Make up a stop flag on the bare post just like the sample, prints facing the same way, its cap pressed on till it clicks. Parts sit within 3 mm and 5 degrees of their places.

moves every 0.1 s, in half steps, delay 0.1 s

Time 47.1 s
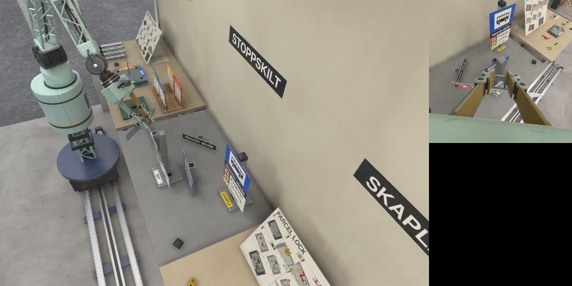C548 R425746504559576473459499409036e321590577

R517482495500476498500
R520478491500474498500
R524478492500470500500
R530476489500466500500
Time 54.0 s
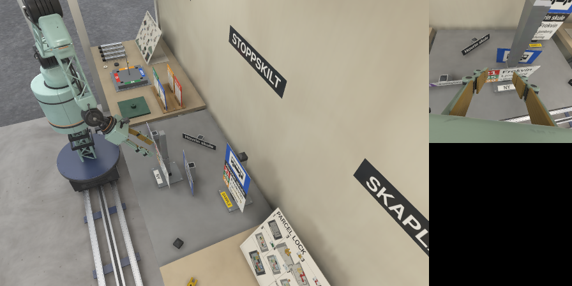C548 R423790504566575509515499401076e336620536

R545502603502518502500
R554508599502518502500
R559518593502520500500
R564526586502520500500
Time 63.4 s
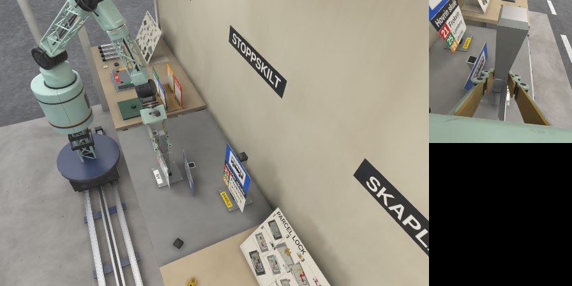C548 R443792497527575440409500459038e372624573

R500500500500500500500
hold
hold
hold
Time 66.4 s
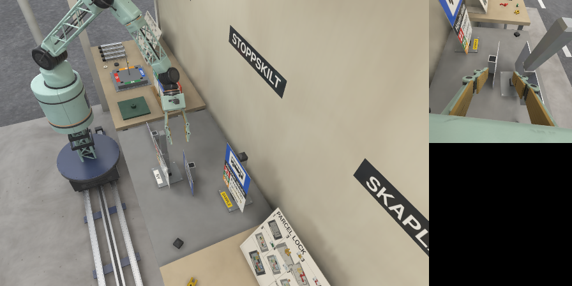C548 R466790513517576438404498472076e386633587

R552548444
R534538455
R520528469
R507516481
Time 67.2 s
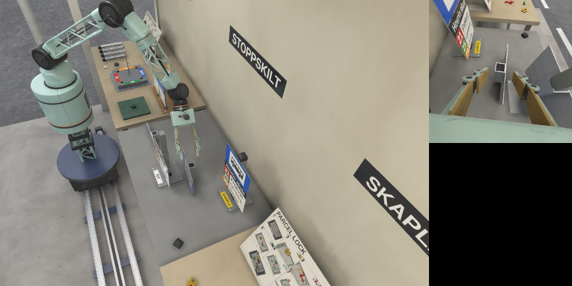C548 R476801501519576437404500471076e392644580

R501508494
R504516487
R508532475
R512544464
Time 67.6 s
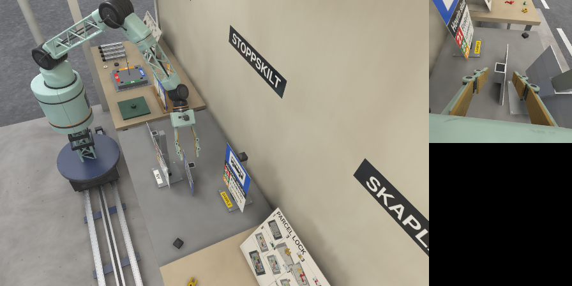C548 R476803499519576437404500471076e393647578

R513548462
R510540465
R506530475
R505520481
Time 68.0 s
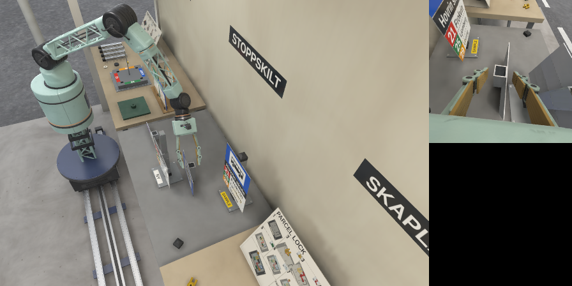C548 R479812492518576437404499471076e397655572

R503510492
hold
hold
R500498500500500500460
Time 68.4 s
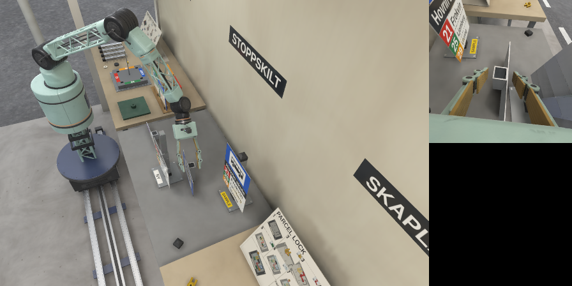C548 R479814490519576437404500471076e397657572

R500500498500500500460
R500500500500500500460
R500500500500500500460
R500500500500500500460
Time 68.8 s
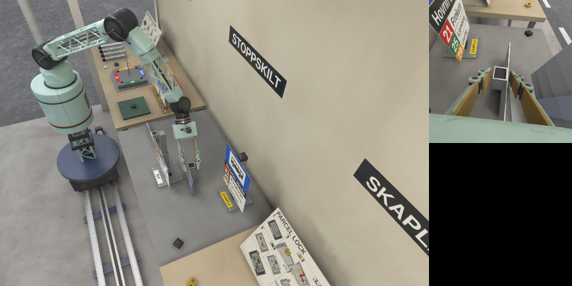C548 R479814490519576437404500471041e397657572

R500500500500500500490
R500500500500500500490
R500500500500500500490
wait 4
R500488500
R500474500
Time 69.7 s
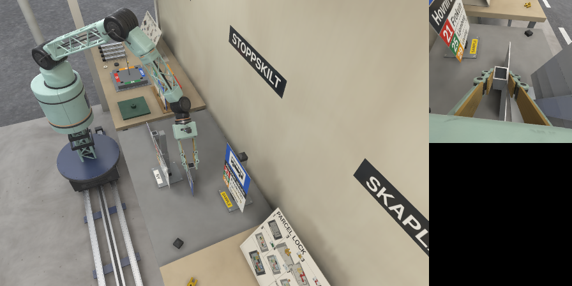C548 R479814490519576437404500471039e397657572

R498448500
R498426502
R493406503
R491394505
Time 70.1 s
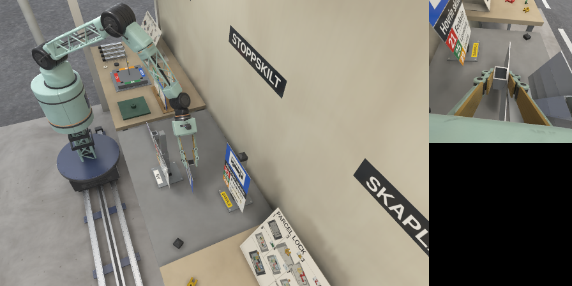C548 R479803490519576438404500471039e392647574

R487390506
R484390509500498500500
R480390511
R478390510498498500500
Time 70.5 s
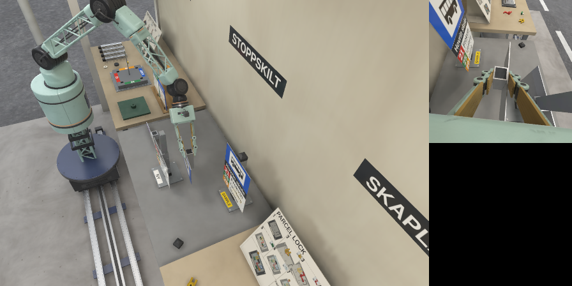C548 R476784492520576438405500470039e384635577

R478392510500498502500
R478394510500498502500
R478392510500498502500
R476392510500496502500
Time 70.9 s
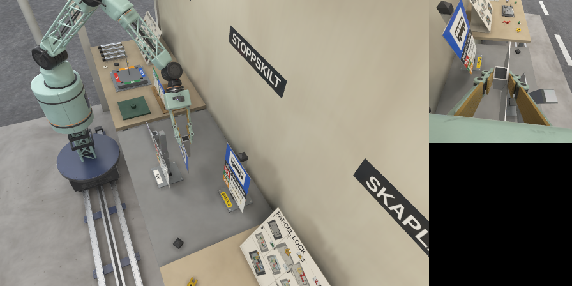C548 R471759494521576438405500468039e369617583

R474392512500496502500
R472394511500496500500
R468394511500496500500
R462396508498496500500
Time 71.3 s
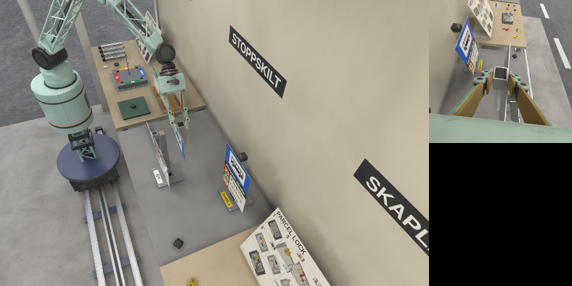C548 R466737497523576439407500464039e355604588

R450402506500494500500
R439414502500494502500
R427436498500494502500
R428462496500496502500
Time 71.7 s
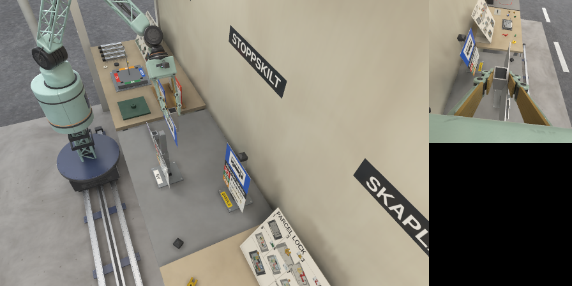C548 R455718498526576440408500460039e339593593

R436496493500498502500
R456520494
R476532496
R490526498
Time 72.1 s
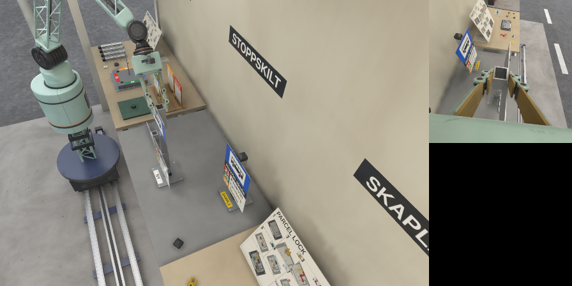C548 R443719497528576441409500458039e333590593

R498514500
hold
hold
hold
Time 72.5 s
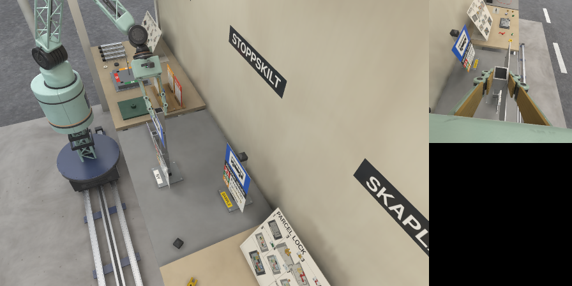C548 R443721497526576441409499459039e334591592

R500508500
R498516500
R500522500
R500522502
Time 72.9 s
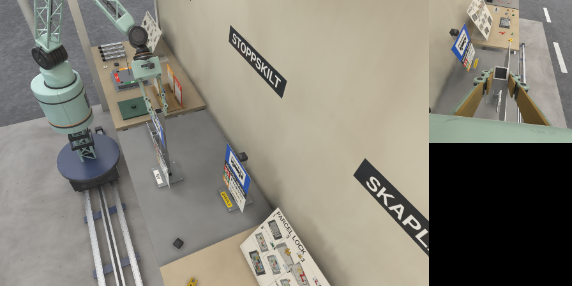C548 R443723497527576441409500459039e335591592

R500524502
R498526502
R498534502
R500546500
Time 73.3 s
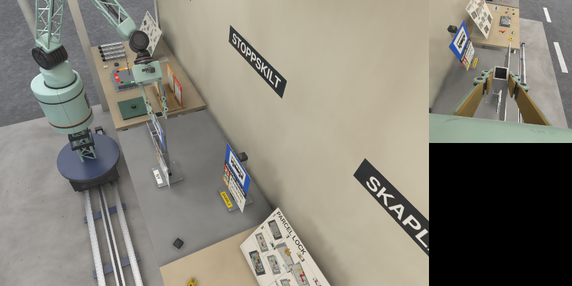C548 R443729497527576440409500458039e338593590

R500568500
R500584500
R500592502
R500590502
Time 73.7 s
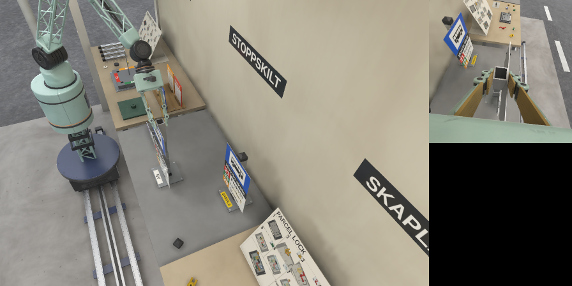C548 R443742496527576440409499459039e344597587

R498578502
R498562502
R498544502
R498526502
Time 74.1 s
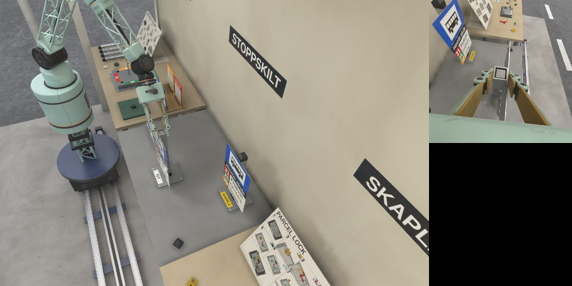C548 R443760497527576440409499459039e354605582

R498510502
R498502502
hold
hold
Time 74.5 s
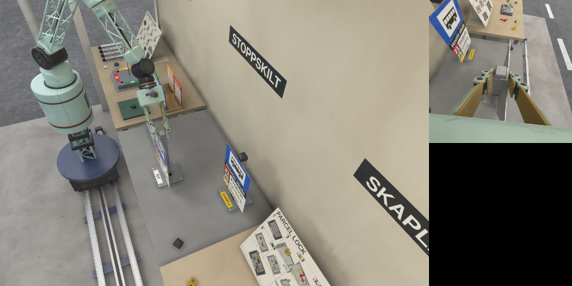C548 R443762497527576440409499459039e354606582

R500498500
hold
hold
hold
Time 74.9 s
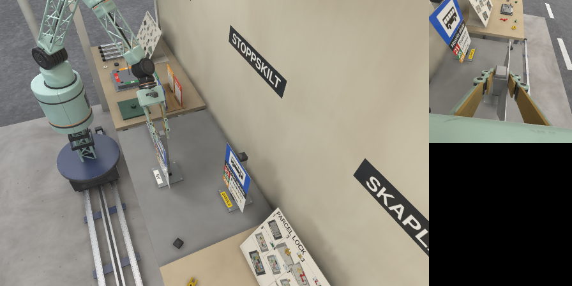C548 R443762497527576440409499459039e354606582

R500500500500500500537
hold
hold
hold
hold
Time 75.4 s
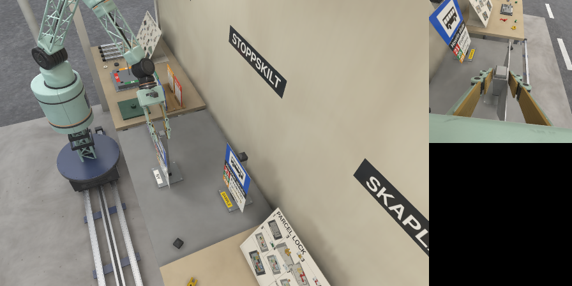C548 R443762497527576440409499459055e354606582

hold
hold
hold
R497498504
R494492509
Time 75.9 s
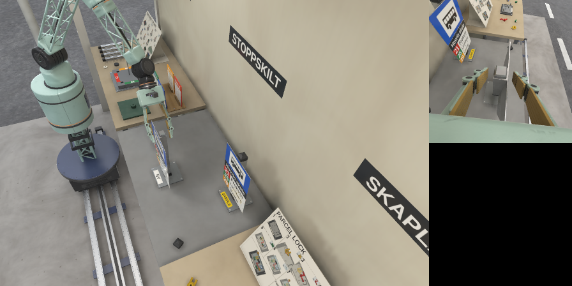C548 R443762497527576440409499459076e354606581

R491478519
R486456532
R481440537500498500500
R481430529
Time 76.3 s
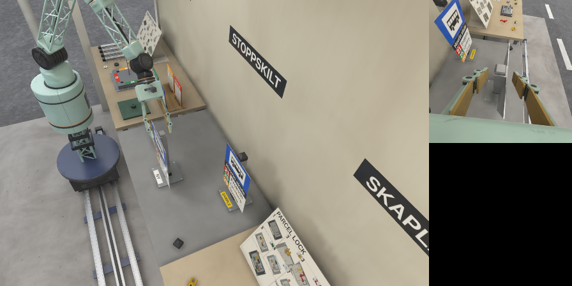C548 R440753502527575440409500458076e348600587

R485436504502496502500
R487444471502496502500
R484458442500496500500
R476478417498496498500
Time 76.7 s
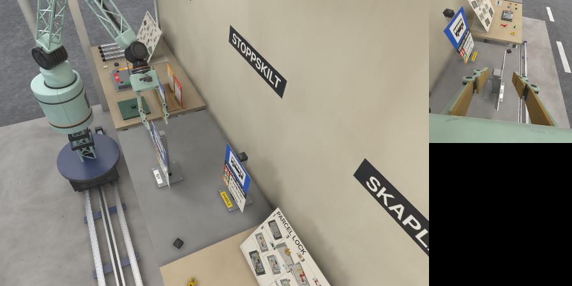C548 R437742500528576441410499456076e341595589

R468498401
R468516395496496497500
R473532400496494497500
R480546407496492497500
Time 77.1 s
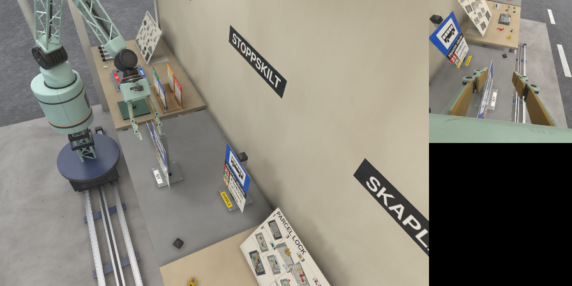C548 R431743480531575441412500453076e337596580

R486550414494492497500
R494552428494492499500
R500550439496490499500
R503550446496490497500
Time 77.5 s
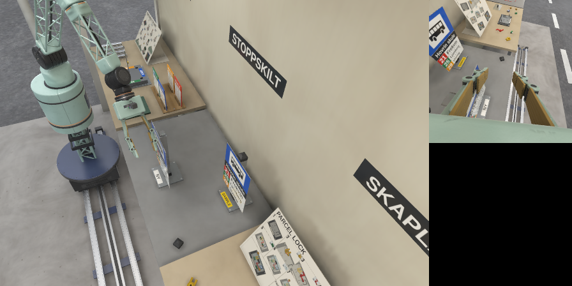C548 R428755462536573442415499447076e339605563

R505552448496490497500
R509552451496490497500
R511552451498488498500
R511552449498488498500
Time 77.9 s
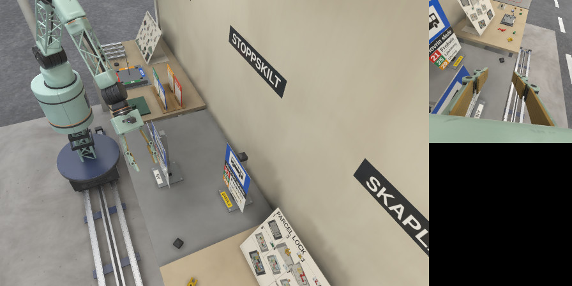C548 R429764453540572444419499442076e342611554

R513556449498488498500
R517558448498488498500
R519560447498486498500
R522562443498486498500
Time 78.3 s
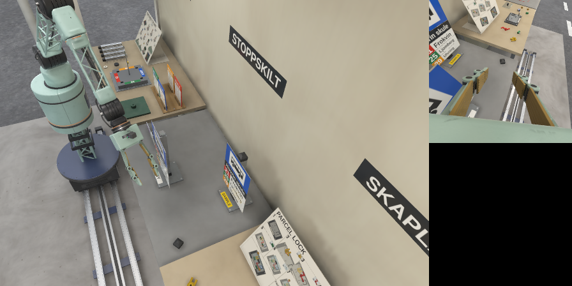C548 R432775441545572447424499435076e344621542

R524566441498486498500
R524566441500486498500
R526562442500486498500
R528560442500486498500
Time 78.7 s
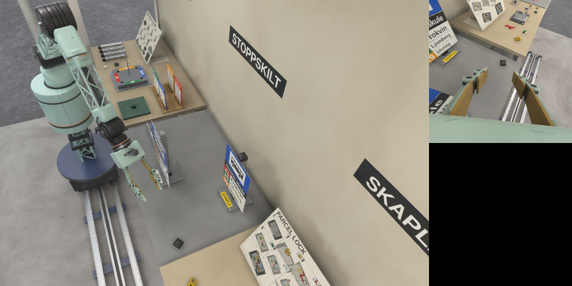C548 R437790427550572452431500427076e348637526

R530560442500488498500
R532556445500488498500
R534556445498490498500
R536558443498490500500
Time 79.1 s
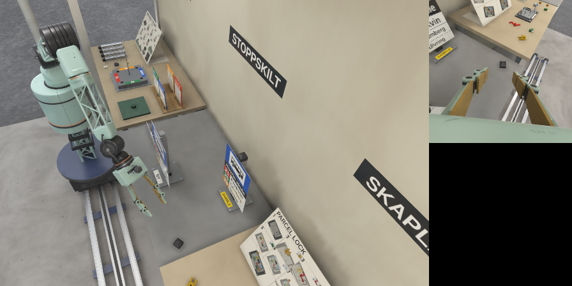C548 R443802416553573457438500422076e350653515

R542562442500490500500
R549566441500492498500
R552566446500494498500
R551562452498496498500
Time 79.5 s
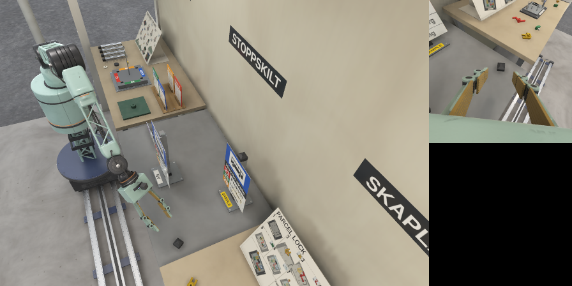C548 R450814406555574461442500419076e353667508

R543546465
R532532477
R522514488498500498500
hold
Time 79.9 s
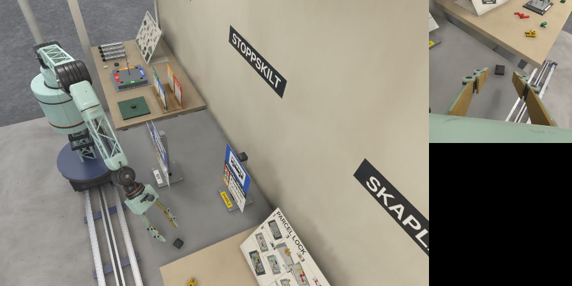C548 R456823399556574462443500418076e357682504

hold
hold
hold
hold
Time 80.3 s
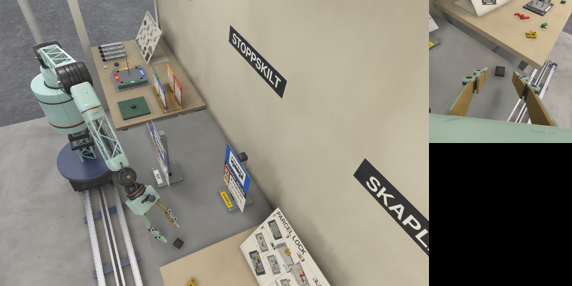C548 R457823399556573461443500418076e357684503

R507508497
R514516492
R525532484
R532540477
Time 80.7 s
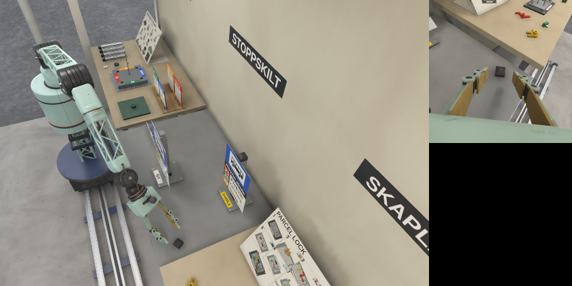C548 R460826397556574462443500418076e359688503

R535548476
R535540476
R528528480
R519520487
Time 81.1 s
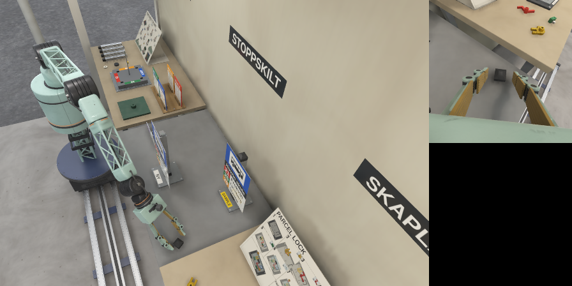C548 R466835393555574462443500418076e362702501

R510508492
hold
hold
R500498500498500500460
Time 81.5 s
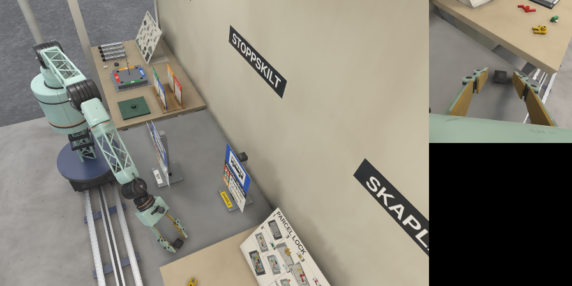C548 R467836392556573462443500418076e362704501

R500500500498500500460
R500500500500500500460
R500500498500500500460
R500500498500500500460
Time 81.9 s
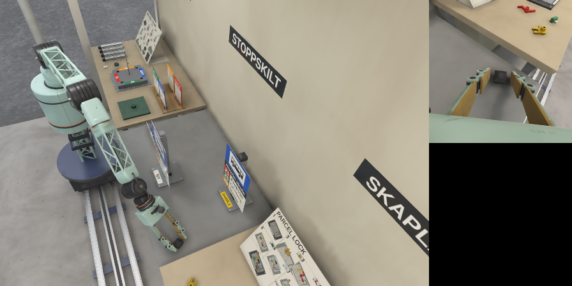C548 R467836392556573461443500418056e362704501

R500500500500500500460
R500500500500500500463
hold
hold
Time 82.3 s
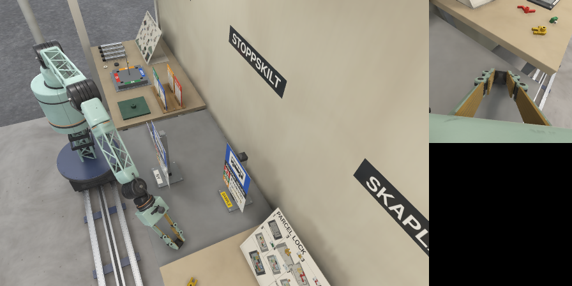C548 R467836392556573461443500418036e362704501

hold
R500488500
R500474502
R494450511
R484432522502498500500
R470420542502498500500
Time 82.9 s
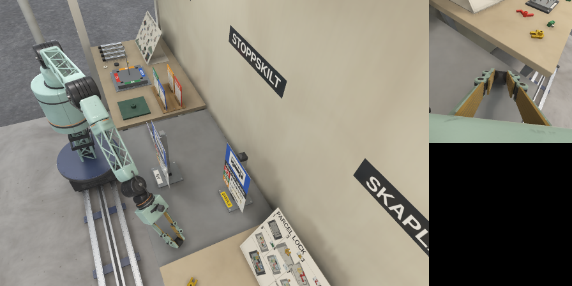C548 R467831393556573461443499418036e362699502

R459420560
R453428569
R453438571502500502500
R453444573502502500500
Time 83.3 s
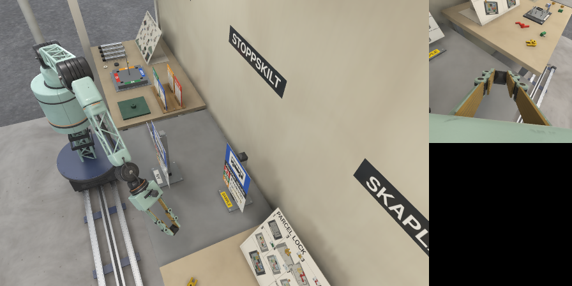C548 R459813404557572460443499418036e357671509

R455446573502504500500
R457446574502504500500
R459446572504504503500
R461446572504506503500
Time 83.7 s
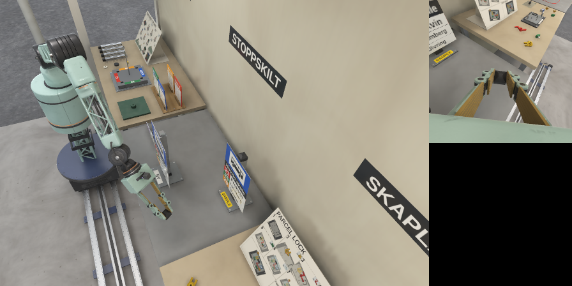C548 R451800417557571458440499420036e353652518

R463446573504508503500
R465444573502510502500
R467442571502512502500
R467440571502512502500
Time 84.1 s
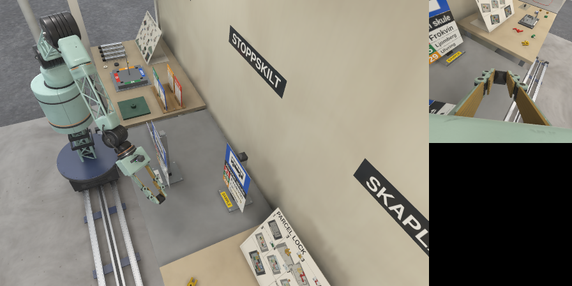C548 R444790429554571454436500423036e350639526

R472438570502512502500
R474438569502514502500
R477440565504514503500
R479442561502514502500
